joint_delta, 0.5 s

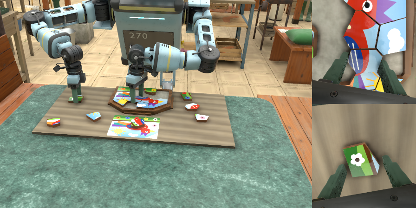R joints 109 61 -99 117 78 -77 140, 435 -295 35, 0 0 -100, -99 -12 0, 67. L joints 96 12 -82 100 68 -96 152, 430 -13 46, 2 0 -100, 92 -40 2, 57. Torso joints 392. Base. Camera 1633 176 716, -86 -7 -50, -10 100 2

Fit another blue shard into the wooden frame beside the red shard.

R498500500499498501505460 L499500500499499501499515
